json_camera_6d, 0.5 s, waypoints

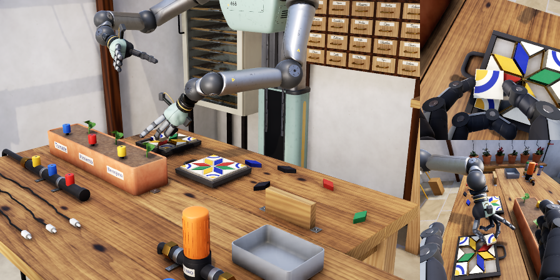R -266 -285 1891, 61 52 -60, -76 16 -63, 126, tips 0 -75 145, 23 74 147, 0 74 147, -23 74 147. L -170 -21 1869, -53 64 56, 52 -28 81, 36, tips 0 26 145, 23 -103 128, 0 -27 147, -23 22 98. Base. Camera 646, -2 -95 -32
{"right": {"position": [-0.266, -0.285, 1.891], "rotation": [0.233, -0.838, -0.493, -0.758, 0.161, -0.632], "gripper": 0.126, "thumb": [0.000, -0.075, 0.145], "index": [0.023, 0.074, 0.147], "middle": [0.000, 0.074, 0.147], "ring": [-0.023, 0.074, 0.147]}, "left": {"position": [-0.170, -0.021, 1.869], "rotation": [-0.672, -0.718, 0.180, 0.518, -0.283, 0.807], "gripper": 0.036, "thumb": [0.000, 0.026, 0.145], "index": [0.023, -0.103, 0.128], "middle": [0.000, -0.027, 0.147], "ring": [-0.023, 0.022, 0.098]}, "base": [0.000, 0.000, 0.000]}

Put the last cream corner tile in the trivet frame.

{"right": {"position": [-0.267, -0.285, 1.891], "rotation": [0.234, -0.838, -0.492, -0.758, 0.160, -0.632], "gripper": 0.126, "thumb": [0.000, -0.075, 0.145], "index": [0.023, 0.074, 0.147], "middle": [0.000, 0.074, 0.147], "ring": [-0.023, 0.074, 0.147]}, "left": {"position": [-0.228, -0.029, 1.935], "rotation": [-0.558, -0.766, 0.318, 0.709, -0.242, 0.662], "gripper": 0.021, "thumb": [0.000, 0.017, 0.143], "index": [0.023, -0.103, 0.129], "middle": [0.000, -0.014, 0.144], "ring": [-0.023, 0.022, 0.098]}, "base": [0.000, 0.000, 0.000]}
